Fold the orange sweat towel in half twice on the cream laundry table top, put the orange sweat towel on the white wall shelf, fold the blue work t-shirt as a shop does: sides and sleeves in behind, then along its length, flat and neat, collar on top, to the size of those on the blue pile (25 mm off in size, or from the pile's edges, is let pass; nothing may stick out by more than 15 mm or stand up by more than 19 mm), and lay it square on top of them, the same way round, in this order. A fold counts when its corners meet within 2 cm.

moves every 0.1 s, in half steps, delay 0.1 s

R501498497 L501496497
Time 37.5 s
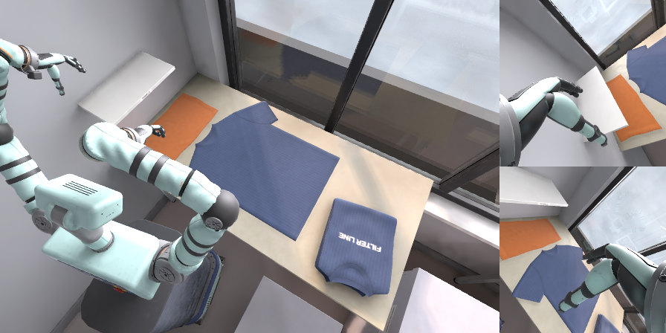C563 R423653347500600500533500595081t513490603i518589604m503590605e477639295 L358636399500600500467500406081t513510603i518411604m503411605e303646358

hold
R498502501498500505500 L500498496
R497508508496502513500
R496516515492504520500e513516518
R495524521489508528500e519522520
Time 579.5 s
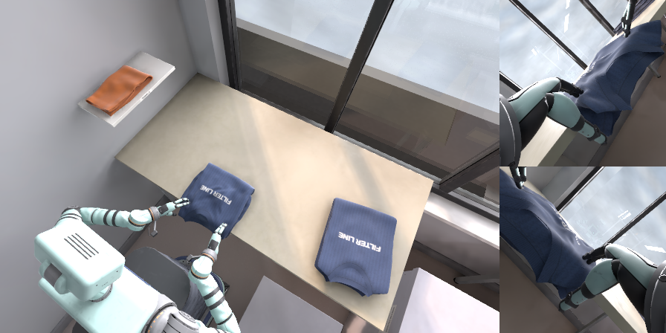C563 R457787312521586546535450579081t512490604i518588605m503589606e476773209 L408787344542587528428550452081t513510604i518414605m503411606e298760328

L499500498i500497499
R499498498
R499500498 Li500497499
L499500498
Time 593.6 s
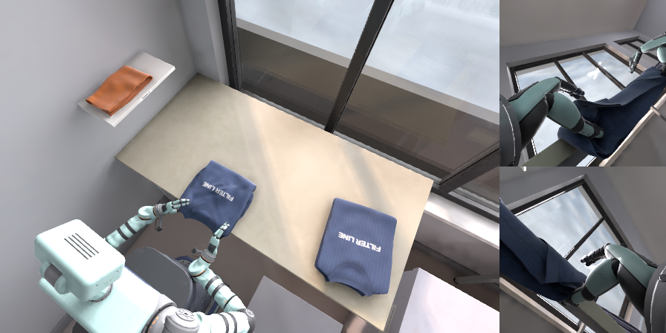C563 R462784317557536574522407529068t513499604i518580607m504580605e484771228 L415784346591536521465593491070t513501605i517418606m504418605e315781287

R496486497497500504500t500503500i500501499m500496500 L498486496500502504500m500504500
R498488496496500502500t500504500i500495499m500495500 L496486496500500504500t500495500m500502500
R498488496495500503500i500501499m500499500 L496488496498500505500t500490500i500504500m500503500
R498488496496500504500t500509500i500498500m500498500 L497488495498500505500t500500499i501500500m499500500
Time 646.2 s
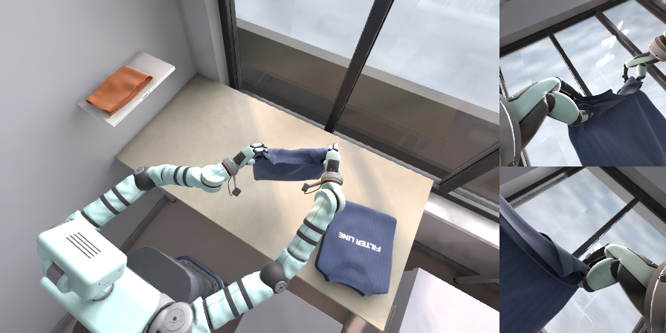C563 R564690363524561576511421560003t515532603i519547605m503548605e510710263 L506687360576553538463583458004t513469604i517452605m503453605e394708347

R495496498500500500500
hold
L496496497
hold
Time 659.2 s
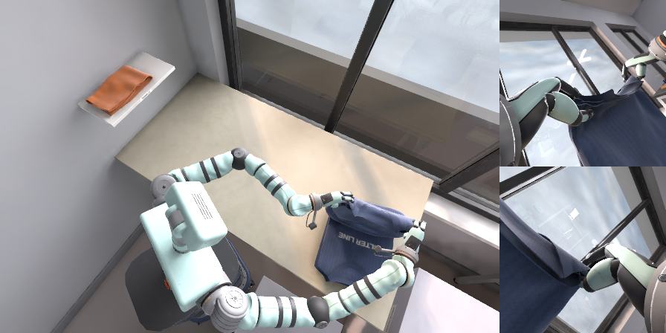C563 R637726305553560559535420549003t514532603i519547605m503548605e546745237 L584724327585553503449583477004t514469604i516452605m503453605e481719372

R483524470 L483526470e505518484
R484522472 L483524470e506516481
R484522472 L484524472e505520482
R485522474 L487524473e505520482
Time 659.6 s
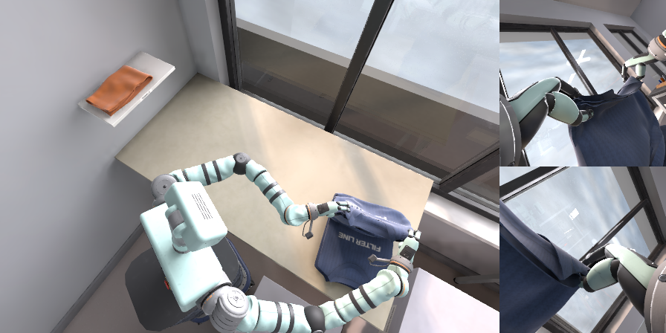C563 R634732298553560559535420549003t514532603i519547605m503548605e543751230 L581730320585553503449583477004t514469604i516452605m503453605e482724369

R486522476 L486522471
R488520475 L485522474
R488520475 L485522474
R486520476 L486520476
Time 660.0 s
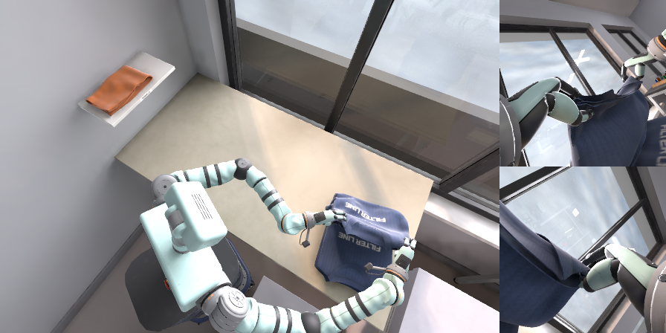C563 R632738292553560559535420549003t514532603i519547605m503548605e540755225 L579737313585553503449583477004t514469604i516452605m503453605e483729366

R486520476 L486522476
R486520476 L485522474
R486520476 L487520473e503514479
R486518476 L488520475e504510480
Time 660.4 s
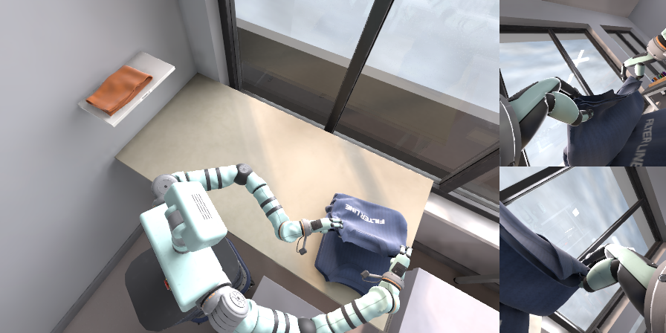C563 R630743286553560559535420549003t514532603i519547605m503548605e537759221 L576742308585553503449583477004t514469604i516452605m503453605e483734362

R487518478 L486520476
R487518478 L487520478
R487518478 L487518478
R487518478 L487518478
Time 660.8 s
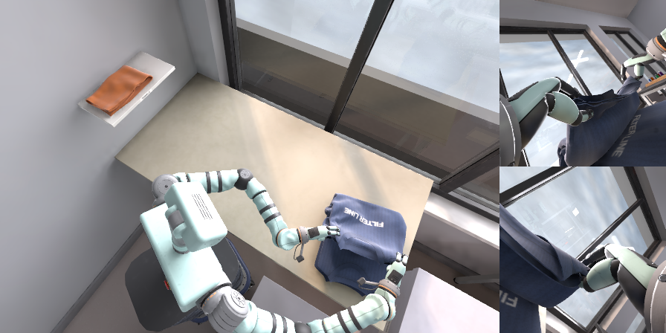C563 R627748281553560559535420549003t514532603i519547605m503548605e533763217 L574747302585553503449583477004t514469604i516452605m503453605e483737358

R488516479 L487518478
R489516479 L488518479
R488516479 L488518479
R488518481 L489518479e501506479
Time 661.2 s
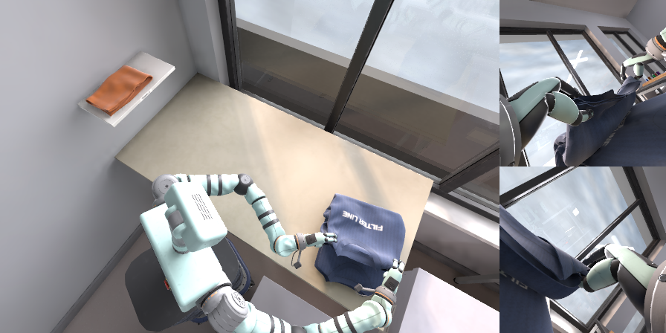C563 R625753276553560559535420549003t514532603i519547605m503548605e530766215 L572752297585553503449583477004t514469604i516452605m503453605e483741354

R488516481 L488518477e505496478
R488516481 L488516479e504494480
R488514481 L488514481e502500481
R490514480 L488516481e499506480
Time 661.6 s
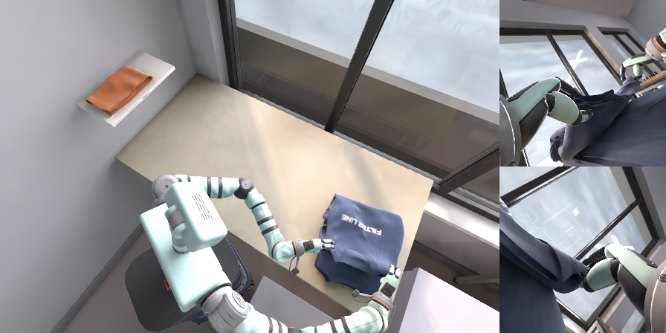C563 R623758272553560559535420549003t514532603i519547605m503548605e526769213 L570757292585552503450583477004t514469604i516452605m503453605e483742350

R488514481 L488516481
R489512483 L489512483
R493506490 L491506491
L495500498
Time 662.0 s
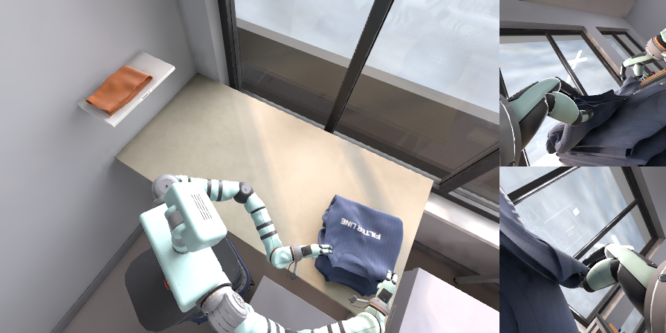C563 R622761267553560559535420549003t514532603i519547605m503548605e524771211 L568761288585553503449583477004t514469604i516452605m503453605e483744346

hold
hold
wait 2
R498496501
R501496502 L498498501
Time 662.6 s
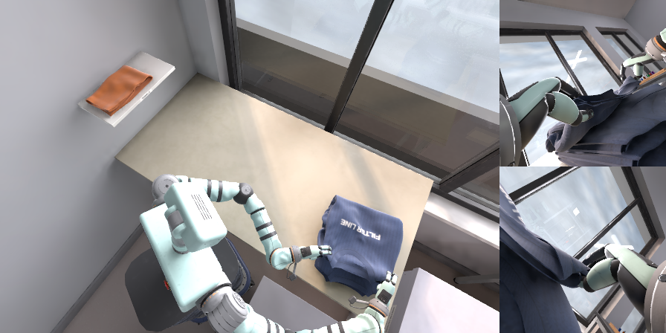C563 R622762267553560559535420549003t514532603i519547605m503548605e523771211 L568762288585553503449583477004t514469604i516452605m503453605e483744345

hold
L498496501
hold
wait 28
R493500495497502499500 L495502494501500497500
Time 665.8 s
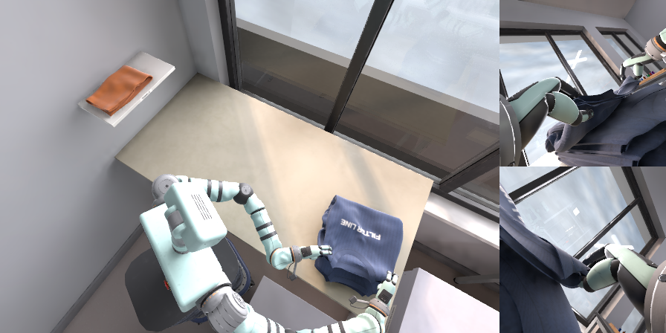C563 R622762267553560559535420549003t514532603i519547605m503548605e524771212 L568762288585553503449583477004t514469604i516452605m503453605e483744345

R490506489 L491508487
R491508487 L490510485
R491508487 L491510487
R492508488 L492508488
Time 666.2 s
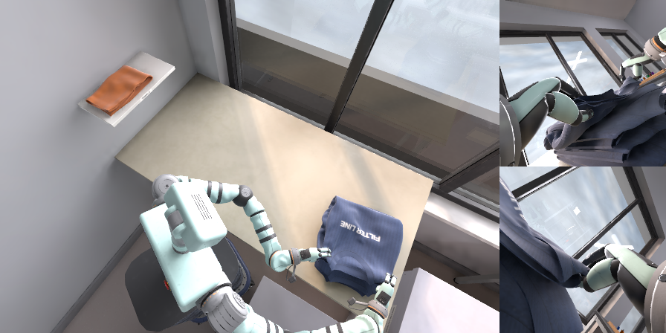C563 R621764265554561558535421550003t514532603i519547605m503548605e522772211 L567764285586552503450584477004t514469604i516452605m503453605e482746343

R493506490 L492508488
R493506490 L493506490
R493506490 L494506492
R494504492 L492506493
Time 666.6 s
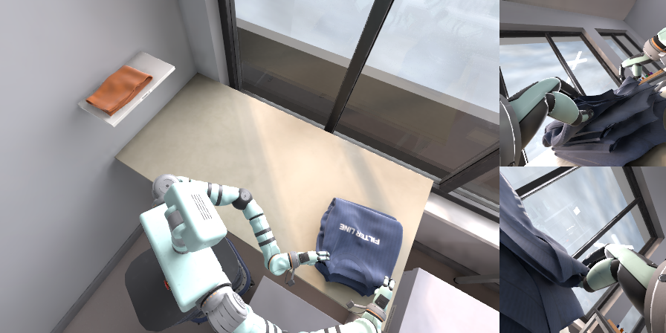C563 R620766263554561558535421550004t514532603i519547605m503548605e520773210 L566766283586552503450584477004t514469604i516452605m503453605e482747340

R494504492i498489496 L491504491
R494504492 L493504490
R494502492 L494504492
R494502492t501514495 L495504494
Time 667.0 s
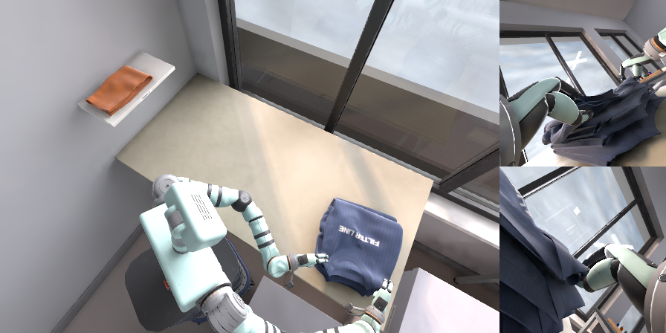C563 R619768261554561558535421550004t514531603i517548605m503548605e519774210 L565768281586552503450584477005t513470604i516452605m503452605e481749338

R495502494 L495502494
hold
hold
L497500499
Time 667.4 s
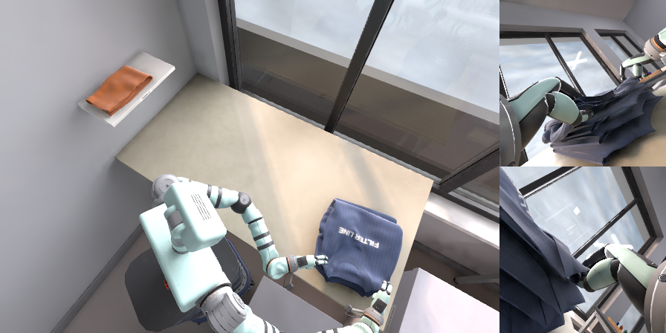C563 R619769259554561558535421550004t513531604i517548605m503548605e518775209 L565769280586551503450584477005t513469604i516452605m503452605e481749337

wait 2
Rm500495498
R498496501t501513495i500490496 L498496501t501487496i501509497m500505498
R499494503t500506498i501495498m500499499 L501494502t500494498i501504499m500502499
R499492503t500497500i501504500m500505500 L501492502t500503500i501496500m500496500e505490497
R499490503t499494501i500506500m500506500 L501492502t499506500i500494500m500494500
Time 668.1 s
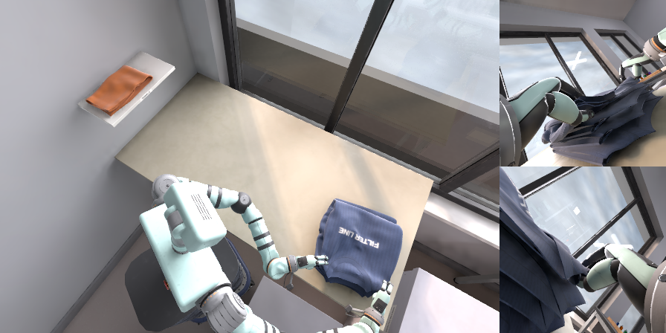C563 R619769260554561558535421550005t513531604i518548605m503548605e519775209 L565769280586552503450584477006t513470604i518452605m503451605e481749337

R499490503t499493501i500506500m500506501 L499492503t499506500i500493500m500494500
R499490503t499492500i500507500m500505500 L499492503t499508500i500493500m500494500
R500492504t499492500m500504500 L501492502t499509501
R500492504t500491500i500504500m500504500 L501492502t499510501i500496500m500496500
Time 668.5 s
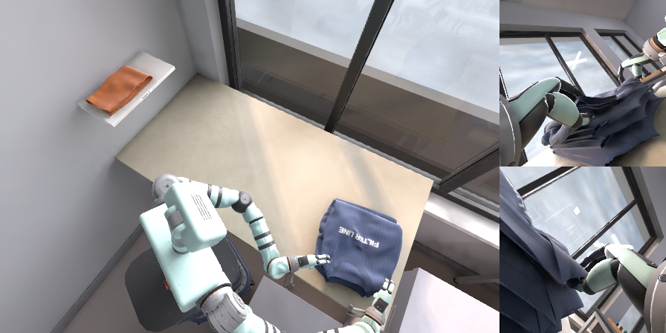C563 R619767260554561558535421550019t513524604i518556605m503556605e519774209 L566768280586552503450584477019t513476604i518444605m503444605e482748337

R499492503t500491500i500503500m500504500 L499492503t500511500i500495500m500495500
R499492503t500490500i500504500m500504500 L499492503t500511500
R500492504t500490500i500505500m500505500 L501492502t500512500i500496500m500496500
R500492504t500490500i500504500m500504500 L501494502t500511500i500497500m500497500
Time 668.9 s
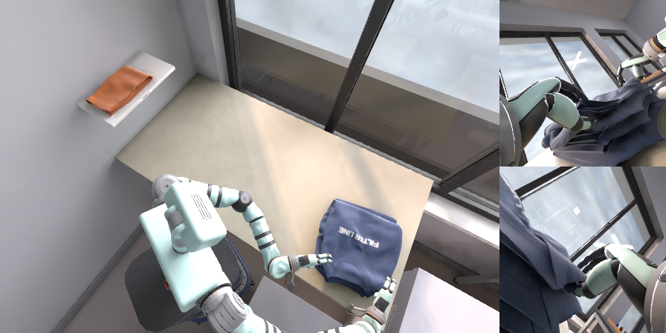C563 R620766261554561558535421550033t512516604i518562605m503561605e520773209 L567766280586552503450584477033t513484604i518438605m503438605e482747338

R499494503t500489500i500505500m500505500 L501494502t500512500i500495500m500495500
R499494503 L501494502t500511500
R495492489t501489500i500505500m500505500 L485492496t499512500i500495500m500495500
R488490463i500504500 L461492488t499511500
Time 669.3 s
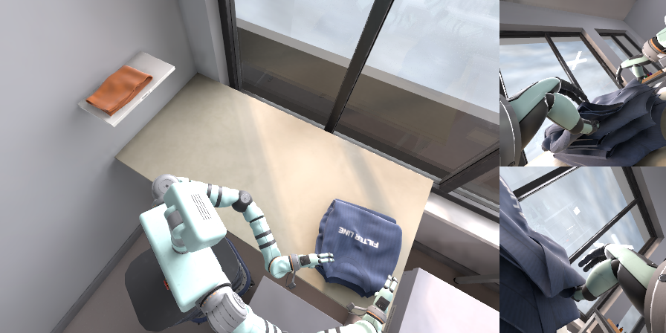C563 R620765261554561558535421550043t512510604i518566605m503566605e521773209 L567765280586552503450584477044t513490604i518434605m503433605e482747338

R482486446t500489500i500505500m500506500 L445488483t499513499i500495500m500495500e495516507
R480482443t500490499i500504500 L442482482e494514505
R486476458496498502500t500490499i500506500m500506500 L456476488502500504500t500506500i500494500m500494500e500500509
R495466480491498504500t500497500 L476468501503504510500t500497501e511472517
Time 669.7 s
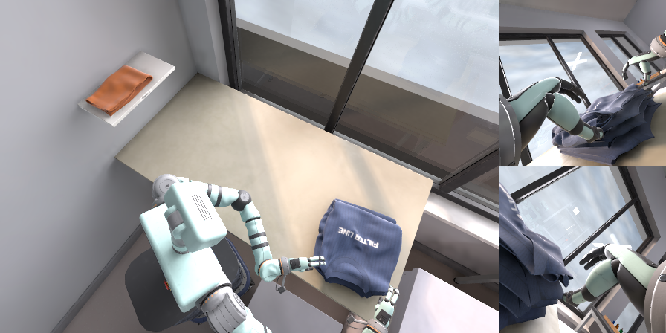C563 R617763250554561558535421550060t513499604i518572605m503572605e517772203 L556763277585552503449583477062t512503603i518428605m503428605e481750340

R500462496488498508500t499504501 L489462510504506516500t500494501e518454527
R502462499488496508500t499506501 L493460513503506519500e518444527
R502464499488496508500 L493464513504508516500e517442525
R502464499489496510500t500503500 L493464513504508516500e515438526
